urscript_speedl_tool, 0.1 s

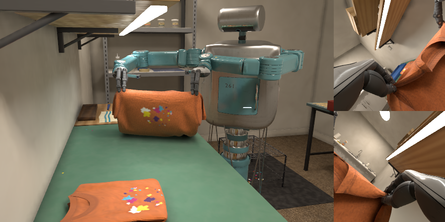R -179 178 1077, 8 72 -69, 8 -70 -71, 0, tips 17 36 125, 23 51 126, 3 49 125. L 110 186 1071, -15 84 -52, 24 54 81, 0, tips 15 -37 125, 21 -52 126, 5 -49 125. Base. Camera 414, 0 24 97, 100 0 0

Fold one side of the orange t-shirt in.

speedl(in_tool([-0.010, 0.012, 0.029, 0.09, 0.01, 0.01]), a=5) # right
rq_move(255) # right
set_thumb([0.000, 0.000, 0.000]) # right
set_index([0.000, 0.000, 0.000]) # right
set_middle([0.000, 0.000, 0.000]) # right
speedl(in_tool([-0.006, -0.018, 0.026, -0.08, 0.03, -0.01]), a=5) # left
rq_move(255) # left
set_thumb([0.000, 0.000, 0.000]) # left
set_index([0.000, 0.000, 0.000]) # left
set_middle([0.000, 0.000, 0.000]) # left
set_base([0.000, 0.000, 0.00])
